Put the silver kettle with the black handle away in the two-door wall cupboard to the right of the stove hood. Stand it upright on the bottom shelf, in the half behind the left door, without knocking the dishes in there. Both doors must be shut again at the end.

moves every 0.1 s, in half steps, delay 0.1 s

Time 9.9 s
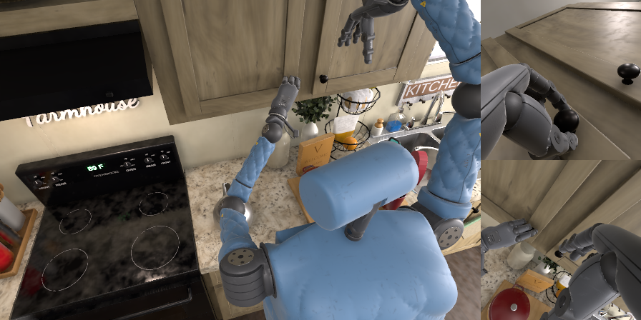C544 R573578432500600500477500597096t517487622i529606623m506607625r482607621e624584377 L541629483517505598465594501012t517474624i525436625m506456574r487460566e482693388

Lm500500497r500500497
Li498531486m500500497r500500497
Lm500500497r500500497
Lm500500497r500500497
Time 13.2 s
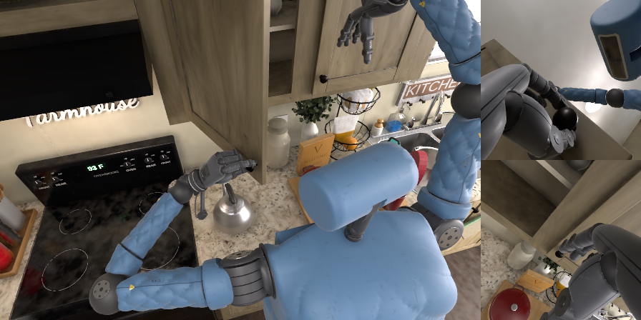C544 R572578431500600500477500597096t517487622i529606624m506607625r482607621e624585378 L494630377594500533488594533008t517470622i525437625m506455564r487458557e413660305

L415498451510498489500e522390422
L412498456508496488500t504476492m500500499r500499499
L411498460508496488500
L409500463509498486500
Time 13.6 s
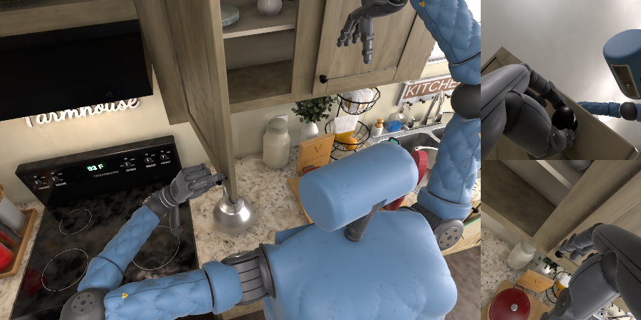C544 R572578432500600500477500597096t517487622i529606624m506607625r482607621e624585378 L477630368593492535494593536007t516470622i525438624m506455564r486457557e418642293

L407500467507498486500
L414500472506496487500
L426500478505498489500
L448498484503500493500
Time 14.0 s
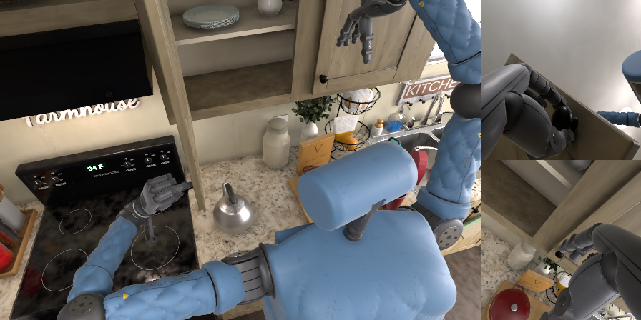C544 R572578432500600500477500597096t517487622i529606624m506607625r482607621e624585377 L455630362591482537502592540007t515471622i525440624m506455563r486457556e421637288

L468500487504498495500t507474491
L485500489504498497500
Lt505480493i498520491
Lt502493499i500507498
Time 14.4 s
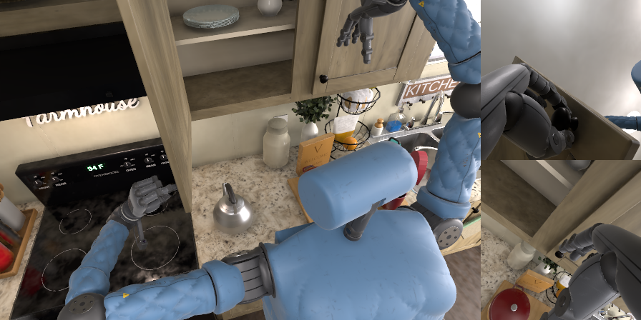C544 R572578432500600500477500597096t517487622i529606624m506607625r482607621e624584377 L450630362590479537504591540007t514471622i525441623m506455563r486457556e421637288

Lt500501500i500499500
Lt500501500
Lt501501500i500498500
Lt501501500i500498500
Lt502504500i501493501m500500502r500501502
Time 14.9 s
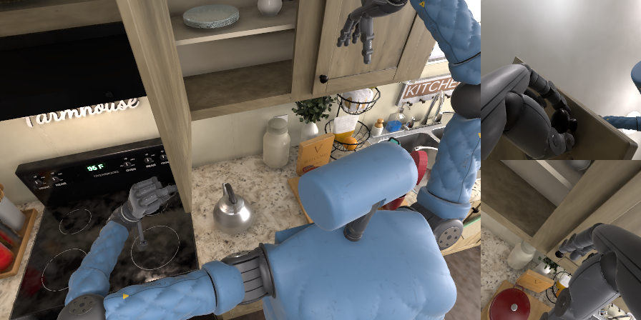C544 R572578431500600500477500597096t517487622i529606624m506607625r482607621e624585377 L450630361590479537504591541012t513475623i525438624m506455563r486457556e421637287

Lt503510500i501487501m500501506r500501505
Lt503512500i501488501m500502507r500501505
Lt502508500m500501507r500501505
Lt501502501i500497500m500500506r500501505
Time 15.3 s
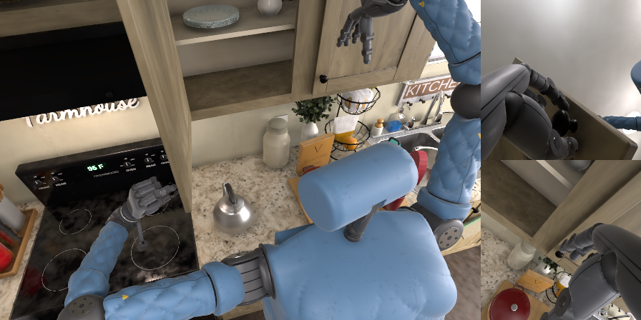C544 R572578432500600500477500597096t517487622i529606624m506607625r482607621e624585378 L450630361590479537504591541027t516485623i526426625m506457569r487458561e421637288

Li500498500r500501505
hold
Lt500499500m500500501
hold
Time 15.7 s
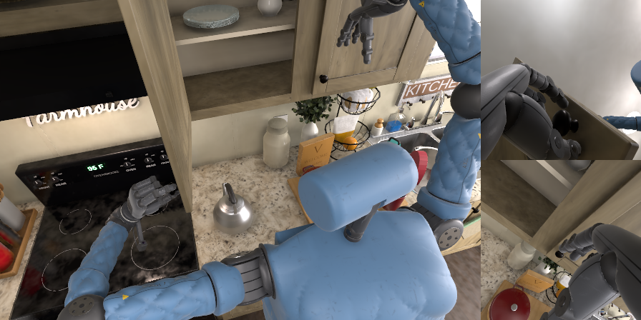C544 R572578431500600500477500597096t517487622i529606623m506607625r482607621e624585378 L450630361590479537504591541029t517485624i526424625m506456574r487459566e421637288

Lt500499500
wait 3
L506496501
L509496500
hold
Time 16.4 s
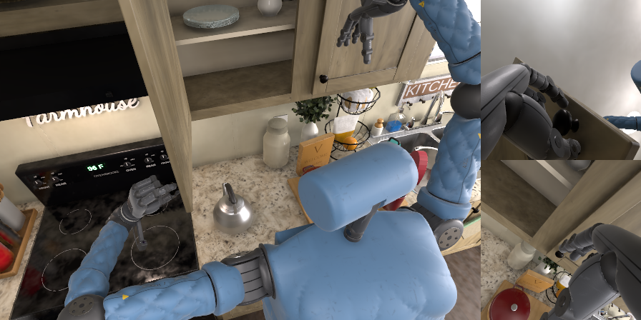C544 R572578431500600500477500597096t517487622i529606624m506607625r482607621e624585378 L450630361590479537504591541028t517484624i526424625m506457574r487459566e421637288

hold
hold
L495498496t500503500i500496500
L483498494
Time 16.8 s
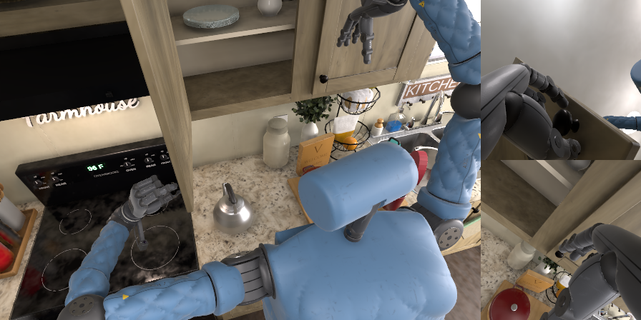C544 R572578432500600500477500597096t517487622i529606623m506607625r482607621e624585378 L450630361590479537504591541028t517485624i526423625m506457574r487459566e421637288

L469502492498500499500e497512496
L461506493497498496500t500502500e495522496
L467514504493496488500t500504500i500497500e493520506
L481522522487494481500t500503500
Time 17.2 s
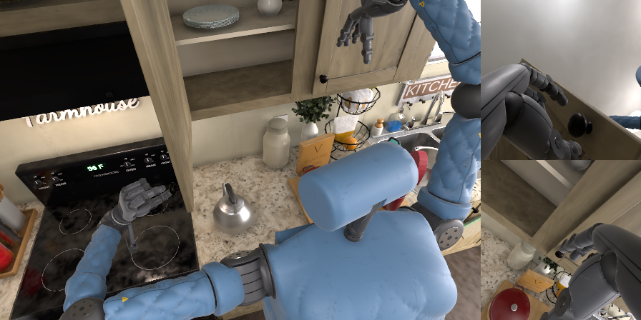C544 R572578431500600500477500597096t517487622i529606624m506607625r482607621e624584378 L442632361589476540507592538034t517488624i527419625m506457574r487459566e420640288

L495528544483492476500
L506534563481490475500
L511536574480488473500
L513536579481488471500
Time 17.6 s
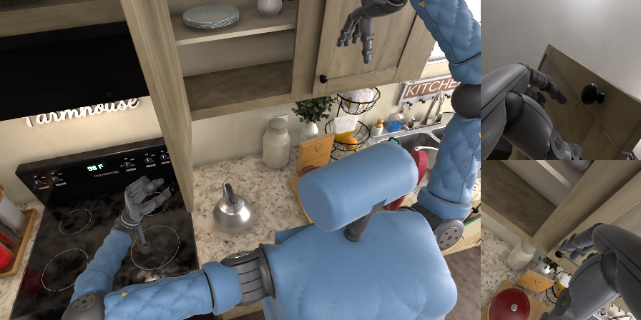C544 R572578432500600500477500597096t517487622i529606624m506607625r482607621e624584378 L441638372581468548521594528036t517490624i527417625m506457574r487459566e417645291

L515538585481488471500
L516538587480488473500
L516540587482488472500
L517542586482488472500
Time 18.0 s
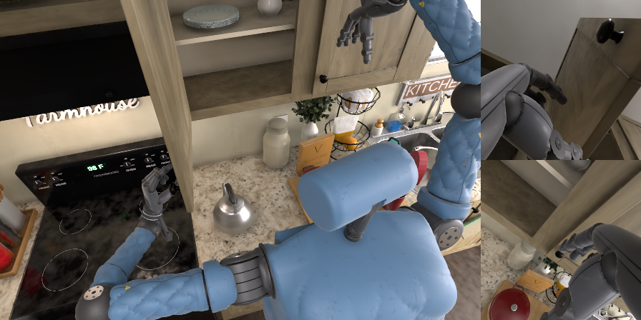C544 R572578432500600500477500597096t517487622i529606624m506607625r482607621e624584378 L443647392569459560540590516036t517490624i527417625m506457574r487459566e414658301

L516544583482488472500
L515546580483486470500
L515548576483486470500
L513550570485486471500
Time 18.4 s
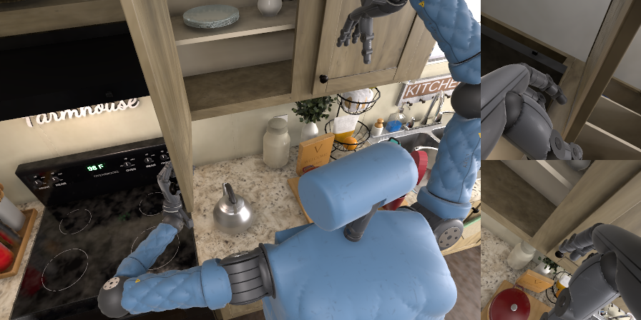C544 R572578432500600500477500597096t517487622i529606624m506607625r482607621e624584378 L445659414550452572561579510036t517490624i527417625m506457574r487459566e415679315

L511554561486486469500
L513556551489486468500
L514560540489486468500e530560543
L517562530489486468500
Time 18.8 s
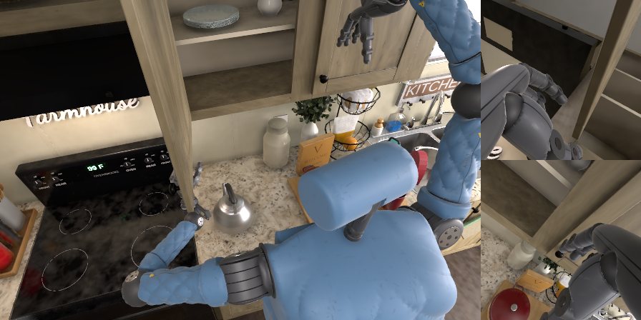C544 R572578432500600500477500597096t517487622i529606624m506607625r482607621e624585377 L447672426530450581577562510036t517490624i527417625m506457574r487459566e422694326

L520564518490486469500
L523568511493486468500
L531568504493488468500
L539568501491488467500
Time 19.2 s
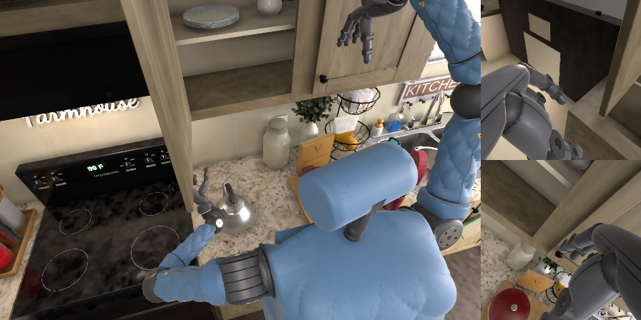C544 R572578432500600500477500597096t517487622i529606624m506607625r482607621e624585377 L451688430509450586589542515036t517490624i527417625m506457574r487459566e431708331

L546568502491488467500e559556524
L553568505491488467500e565552527
L560566513489490468500
L564562519489492468500
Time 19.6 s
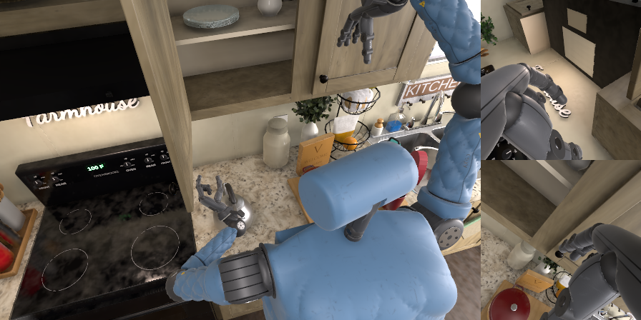C544 R572578432500600500477500597096t517487622i529606624m506607625r482607621e624584377 L460702431491456589595523521036t517490624i527417625m506457574r487459566e442717335

L564558524487492467500
L564558528487492467500
L557554529486494469500e577524534
L547548527487496472500e561514529
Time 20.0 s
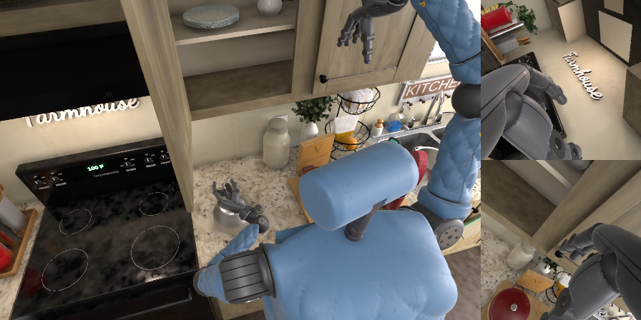C544 R573578432500600500477500597096t517487622i529606624m506607625r482607621e624584377 L475718438475471592597498526036t517490624i527417625m506457574r487459566e465728344

L530534516491498478500
L516522508492498485500
L506510501
L501500498
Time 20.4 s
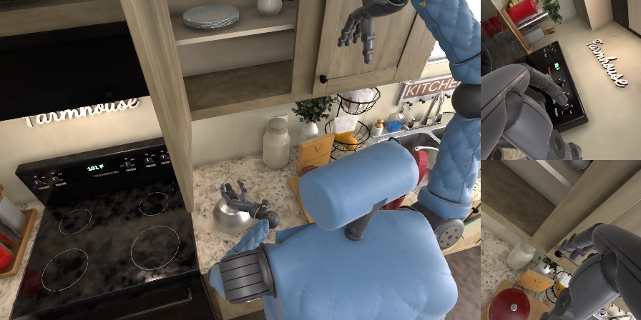C544 R573578432500600500477500597096t517487622i529606624m506607625r482607621e624584377 L479724441470479593595488528036t517490624i527417625m506457574r487459566e471730346

hold
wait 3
L497496496
hold
L497498496
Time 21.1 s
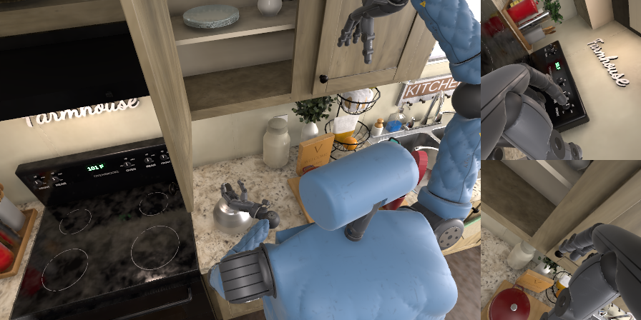C544 R573578432500600500477500597096t517487622i529606624m506607625r482607621e624584377 L479724441470479593595489528036t517490624i527417625m506457574r487459566e471730346

hold
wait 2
Lt500501500i500499500m500500501
Lt500506500i501493501m500499512r500501505
Lt500514500i501486501m500490532r500499524
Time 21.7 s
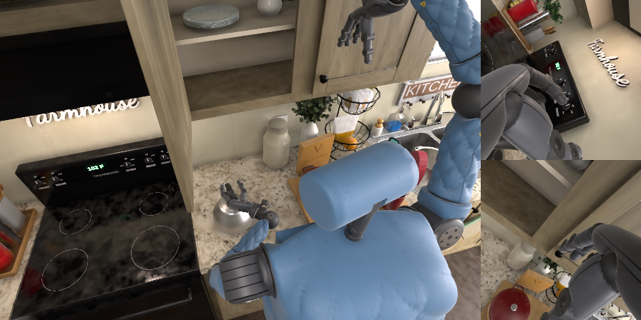C544 R573578432500600500477500597096t517487622i529606623m506607625r482607621e624584377 L478724441470479593595489528037t517490624i527417625m506457575r487459566e471730346

Lt500519499i502480499m500461546r499473549
Lt500518498i501487498m500440537r496446550
Li501491498m500447518r495436529
Lm500473504r497462507
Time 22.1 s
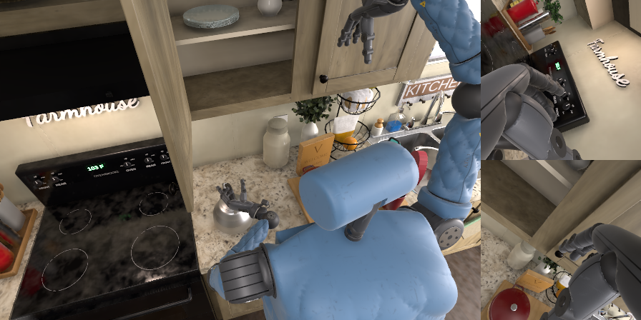C544 R573578432500600500477500597096t517487622i529606624m506607625r482607621e624584377 L478724441470479593595489528089t517510623i529398625m506412625r485425621e471730346

Lm500489499r498483498
Lr499492498
hold
hold
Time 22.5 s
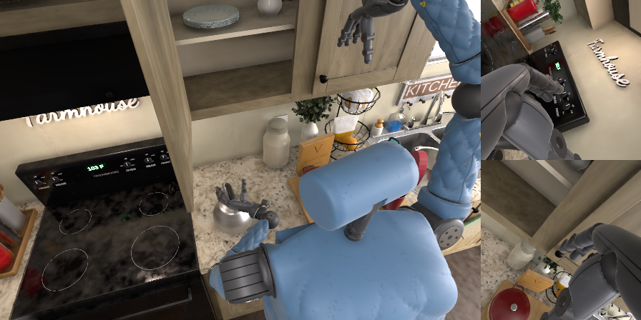C544 R573578432500600500477500597096t517487622i529606623m506607625r482607621e624584377 L478724441470479593595489528096t517513622i529396624m506393625r482395621e471730346

Lr500499500
hold
hold
hold
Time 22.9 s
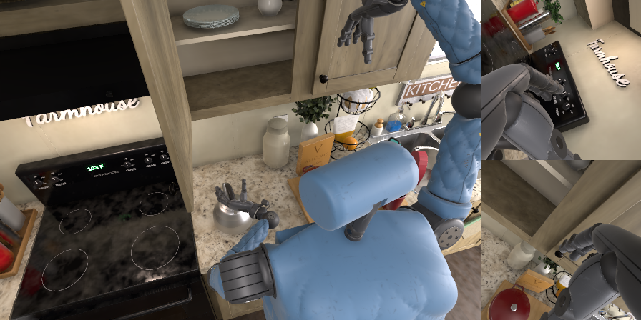C544 R573578432500600500477500597096t517487622i529606624m506607625r482607621e624584377 L478724441470479593595489528096t517513622i529396624m506393625r482393621e471730346

hold
hold
hold
hold
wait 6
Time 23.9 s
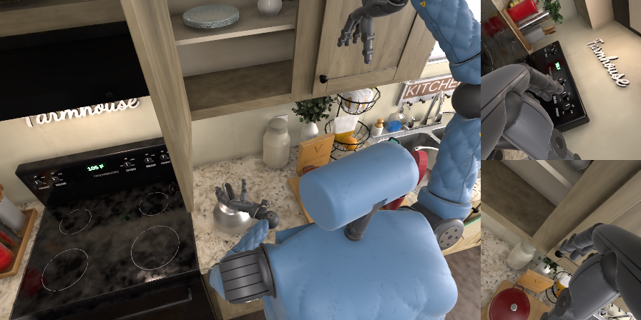C544 R573578432500600500477500597096t517487622i529606624m506607625r482607621e624584377 L478724441470479593595489528096t517513622i529396624m506393625r482393621e471730346

hold
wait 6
L500502500t500489502i500504501m500505500r500505500
L499510502t500484502i499510501m500510500r501510500
L498518504501500498500t500483501i499511500m500512500r501512500
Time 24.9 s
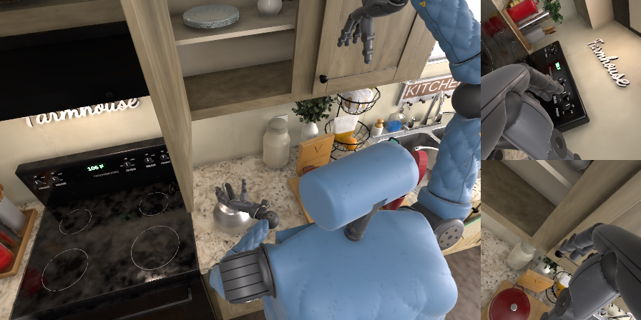C544 R573578432500600500477500597096t517487622i529606624m506607625r482607621e624584377 L478725441470479593595489528096t517511622i529397625m506394625r482394621e471730346

L497526505t500488500i499508499m500512500r501512500
L497528507t500489500i499507499m500512500r501512500
L496526505i499511500m500512500r501512500
L496522505t500492500i499512500m500512500r501512500
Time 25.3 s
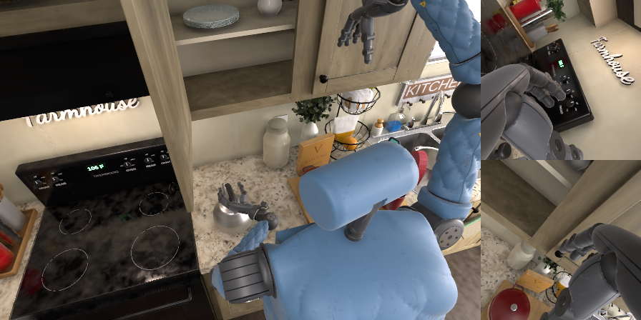C544 R573578432500600500477500597096t517487622i529606624m506607625r482607621e624584377 L478731443470479593595488528063t517491624i527411625m506411625r484411621e474730346

L498522504t500494500i500501500m500499500r500503500
L498520504t501484498i500503500m500500499r500502500
L498520504t500499500i500503500m500504500r500502500
L498518504t500494499i499508499e504496511
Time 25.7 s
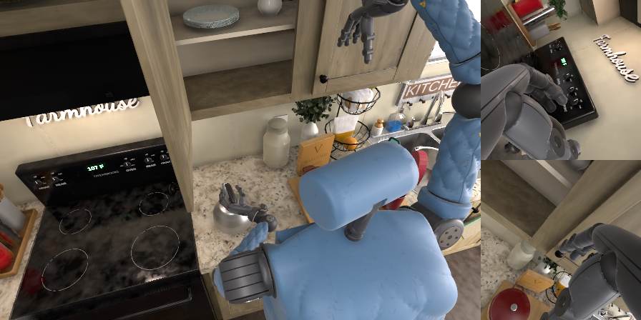C544 R573578432500600500477500597096t517487622i529606624m506607625r482607621e624584377 L477736445470479593595488528046t517479623i527418625m506415624r484418621e476731347

L498516504t500507501i500501500m500501501r500502500
L499512502t500503500i500501500m500501500r500501500
L500506500t500505500i500498500m500501500
hold
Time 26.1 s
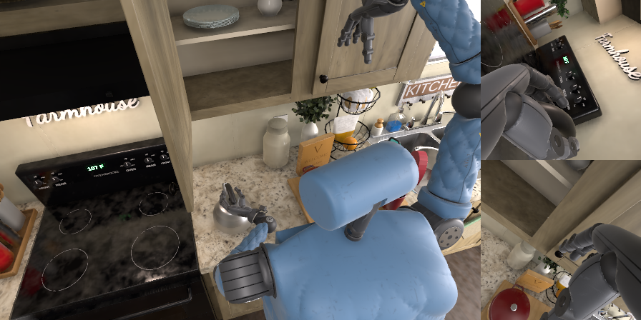C544 R573578432500600500477500597096t517487622i529606624m506607625r482607621e624584377 L477740446470479593595488528045t517483624i526422625m506420625r485421621e476730349

L499498497t500502500
Lt500497500i500503500m500503500r500503500
Lt500495500i500505500m500505500r500505500
Lm500505500
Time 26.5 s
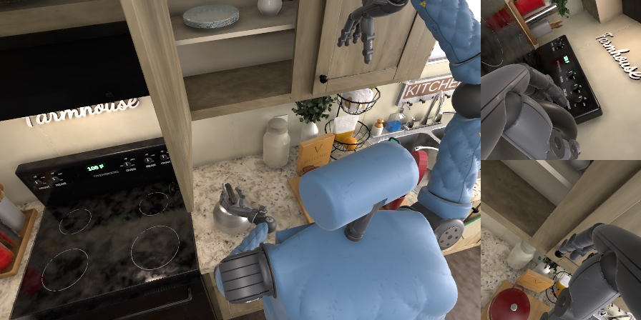C544 R573578432500600500477500597096t517487622i529606624m506607625r482607621e624584377 L477740446470479593595488528046t517484623i526422625m506422625r485421621e476730349

L501498498t500496500i500505500m500505500r500505500
Lt500497500i500504500m500505500r500505500
Lt500497500i500504500m500505500r500505500
Lt500497500i500504500m500505500r500505500
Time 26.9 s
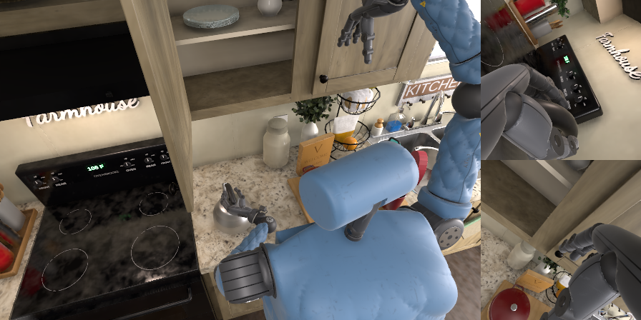C544 R573578432500600500477500597096t517487622i529606624m506607625r482607621e624584377 L477740446470479593595488528033t517478623i526429625m506429625r485429621e477730349

Lt500496500i500504500m500505500r500505500
Li500504500m500505500r500505500
Lt500496500i500504500m500505500r500505500
Lt500496500i500504500m500506500r500505500
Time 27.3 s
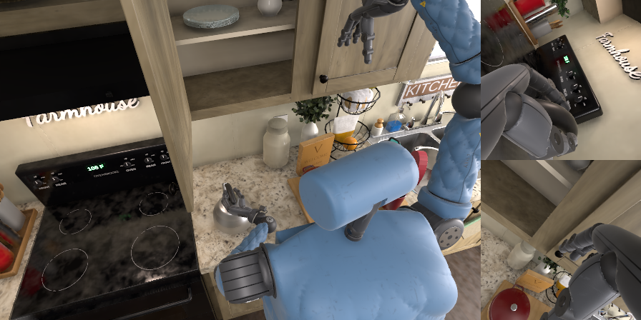C544 R573578432500600500477500597096t517487622i529606624m506607625r482607621e624584377 L477740446470479593595488528024t517475623i525433625m506435625r486435621e477730349

Lt500496500i500499500m500506500r500505500
Lt500501500i500499500m500506500r500505500
Lt500496499i500504499m500502499r500505500
Lt501485496i499510498m500504498
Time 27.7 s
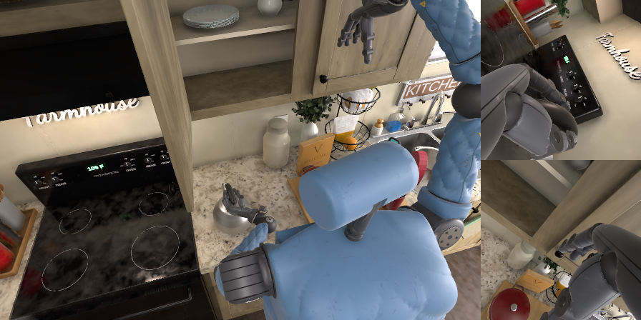C544 R573578432500600500477500597096t517487622i529606624m506607625r482607621e624584377 L477740446470479593595488528021t517474624i525433625m506440626r486441621e477730349

Lt501482495i499511497m500505497
Lt502481495i499511497m500506497
Lt502481494i499512496
Lt503478493i499514496m500508496
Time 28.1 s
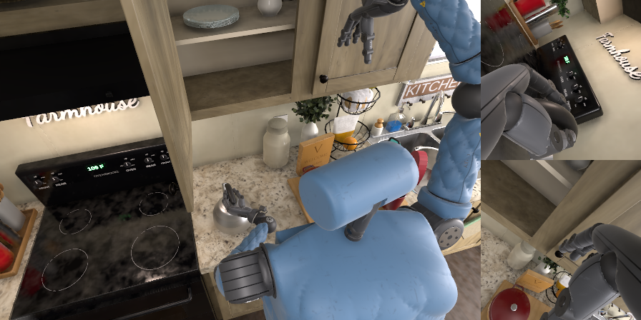C544 R573578432500600500477500597096t517487622i529606624m506607625r482607621e624584377 L477740446470479593595488528017t517471623i525435625m506439625r487443621e477730349

Lt503476491i499516495m500509496
Lt503473490i499517494m500510495
hold
R502488496e498496513 L501488498t503474490i499518494e499490502
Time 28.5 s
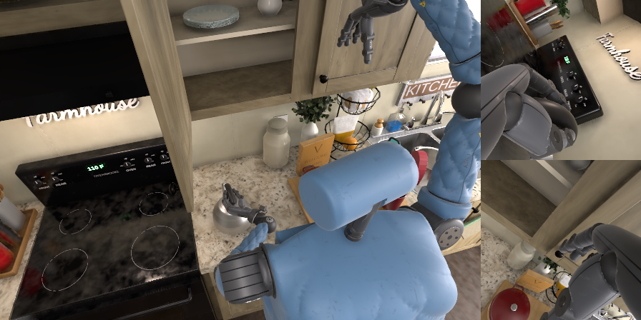C544 R573578432500600500477500597096t517487622i529606624m506607625r482607621e624584377 L476740446470479593595488528017t517470623i525434625m506439625r487443621e477730349

R502472496e499488526 L501470498m500511495e499474502
R502458496e494476531 L501450498e497460501
R503448495e487470527 L501440498e496456503
R501446494e483468521 L501438498t507474490r500503499e496456503
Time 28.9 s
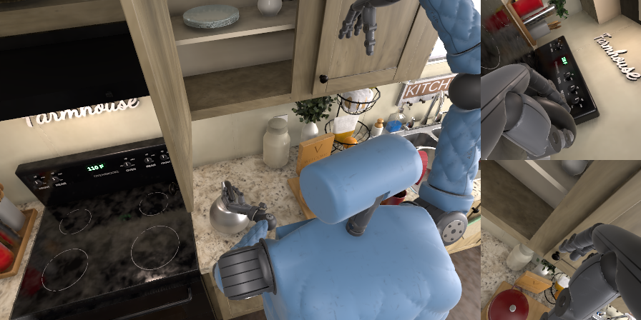C544 R573571432500600500477500597096t517487622i529606624m506607625r482607621e624581381 L476734446470480593595488528017t514470623i525435625m506438625r487443621e476725348

R501454494e490468517 L501446498e498456504
R502460496e494468517 L499454497e501458503
R501468498e504472520 L501464498e504460502
R502482496e508484521 L501478498t507473490r500499500e505470504
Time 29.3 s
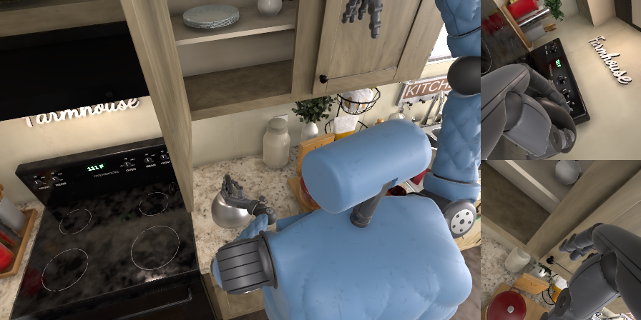C544 R573560432500600500477500597096t517487622i529606623m506607625r482607621e622572386 L476723446470480593595488528017t515470623i525435625m506438625r487446620e476714348

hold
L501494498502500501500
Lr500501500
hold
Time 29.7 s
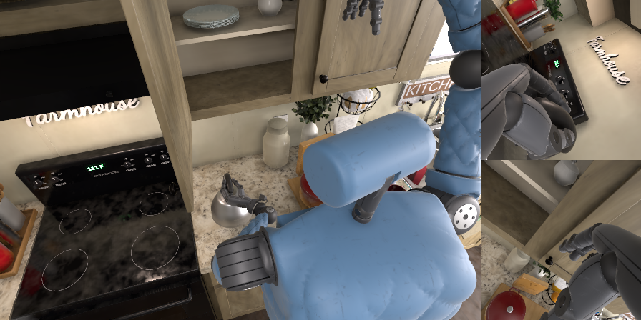C544 R573560432500600500477500597096t517487622i529606623m506607625r482607621e623572387 L477723446470479593595488528017t515470623i525435625m506438625r487445620e476712349

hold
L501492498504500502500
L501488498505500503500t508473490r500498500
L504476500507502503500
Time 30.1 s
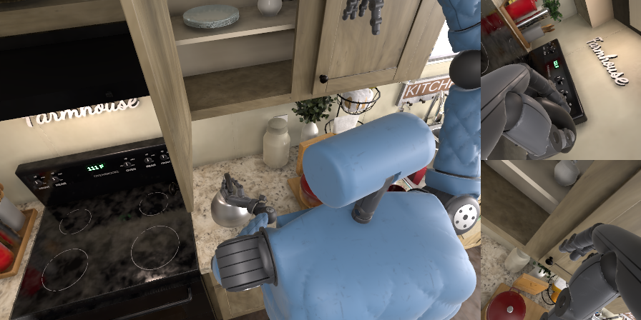C544 R573560432500600500477500597096t517487622i529606623m506607625r482607621e623572387 L476722446470478593595488528017t515470623i525435625m506438625r487446620e477712349

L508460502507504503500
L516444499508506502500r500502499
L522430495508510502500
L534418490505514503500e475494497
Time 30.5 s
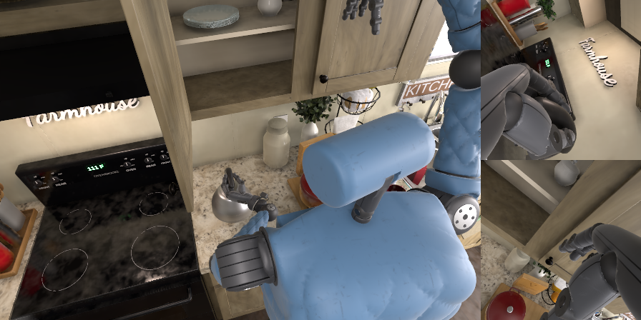C544 R573560432500600500477500597096t517487622i529606623m506607625r482607621e623572387 L480712446475473593597488522017t516470623i525435625m506438625r487446619e474712348

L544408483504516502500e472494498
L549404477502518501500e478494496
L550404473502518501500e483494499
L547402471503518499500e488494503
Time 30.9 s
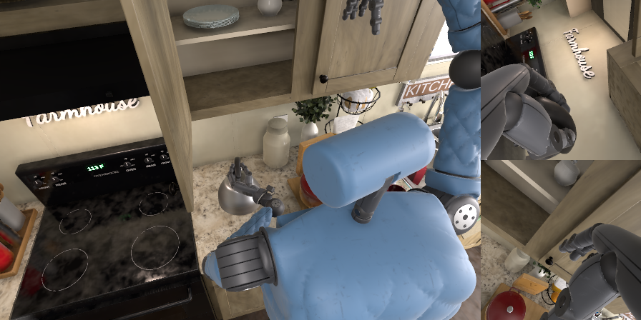C544 R573560432500600500477500597096t517487622i529606623m506607625r482607621e623572387 L490692442488473595599489509017t516470623i525435625m506438625r487446619e469711347

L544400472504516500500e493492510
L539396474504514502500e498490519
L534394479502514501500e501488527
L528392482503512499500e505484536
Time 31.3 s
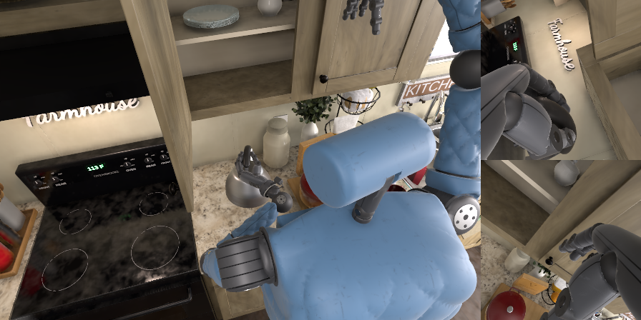C544 R573560432500600500477500597096t517487622i529606623m506607625r482607621e623572387 L498674437497473596599489499017t516470623i525435625m506438625r487446619e468710349

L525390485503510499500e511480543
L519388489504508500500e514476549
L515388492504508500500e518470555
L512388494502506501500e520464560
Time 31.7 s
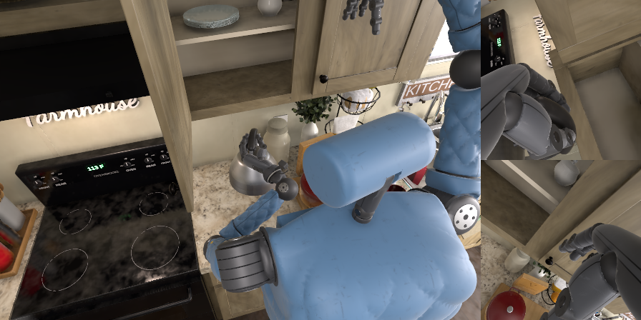C544 R573560432500600500477500597096t517487622i529606623m506607625r482607621e623572388 L504648435505472596599488491017t516470623i525435625m506438625r487446619e472704361

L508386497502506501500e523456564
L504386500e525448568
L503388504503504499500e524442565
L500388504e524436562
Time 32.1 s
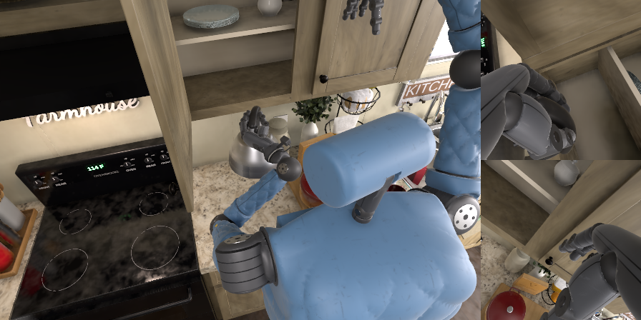C544 R573560432500600500477500597096t517487622i529606623m506607625r482607621e623572387 L505624436509472596599488488017t516470623i525435625m506438625r487446619e478693375

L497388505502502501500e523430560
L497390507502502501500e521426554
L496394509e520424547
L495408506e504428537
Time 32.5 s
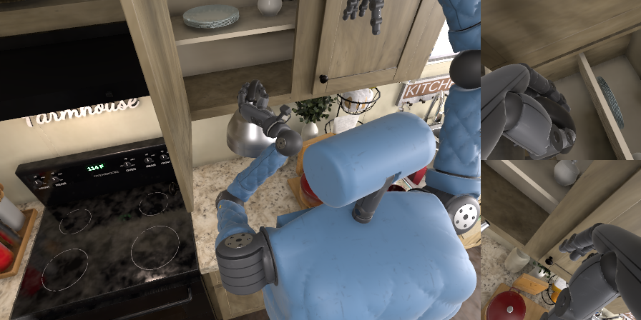C544 R573560432500600500477500597096t517487622i529606623m506607625r482607621e623572387 L504601438510472596598489486017t516470623i525435625m506438625r487446619e483676387

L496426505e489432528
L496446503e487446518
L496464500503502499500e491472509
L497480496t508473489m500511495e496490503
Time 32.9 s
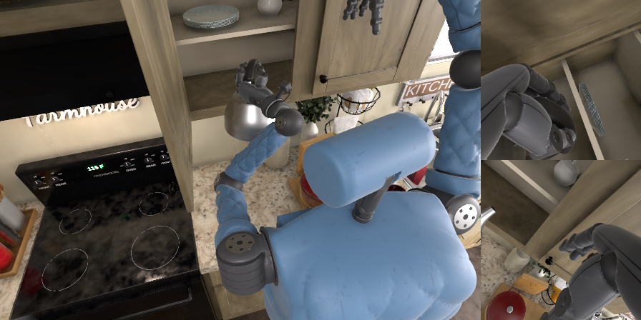C544 R573560432500600500477500597096t517487622i529606623m506607625r482607621e623572387 L504589440511472595598488486017t516470623i525435625m506438625r487446619e481664392

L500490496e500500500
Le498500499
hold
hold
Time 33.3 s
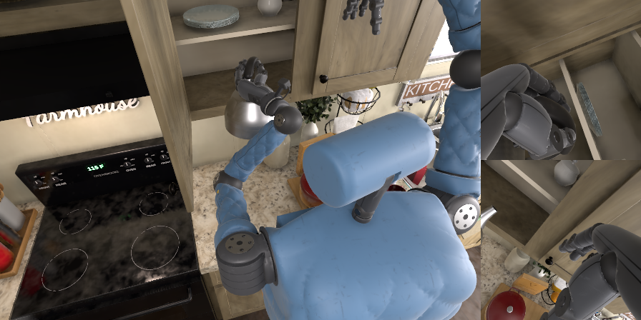C544 R573560432500600500477500597096t517487622i529606623m506607625r482607621e623572387 L504589440511472595598488485017t518470623i525434625m506439625r487446619e481664392

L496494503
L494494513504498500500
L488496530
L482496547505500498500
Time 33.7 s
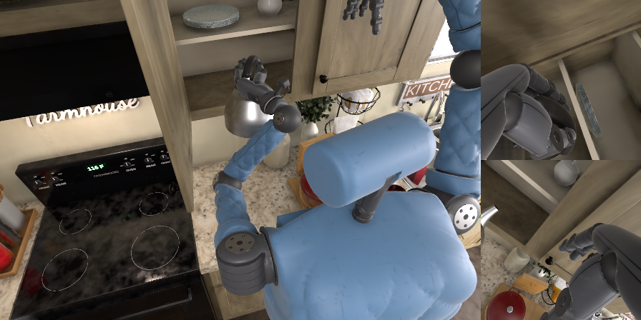C544 R573560432500600500477500597096t517487622i529606623m506607625r482607621e623572387 L503589442510471595598489486017t518470623i525434625m506439625r487446619e481664392

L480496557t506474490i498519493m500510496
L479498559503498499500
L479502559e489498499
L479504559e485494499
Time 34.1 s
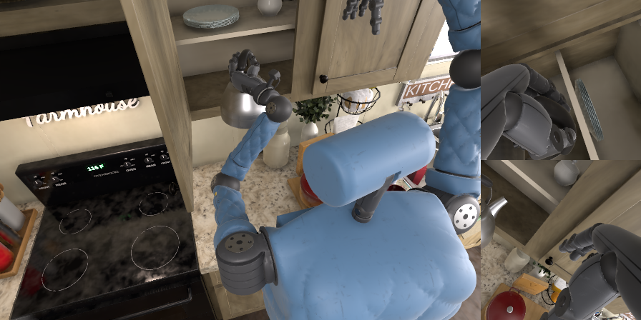C544 R573560432500600500477500597096t517487622i529606623m506607625r482607621e623572387 L498590458509469595598488486017t517470623i525434625m506438625r487446619e479665391

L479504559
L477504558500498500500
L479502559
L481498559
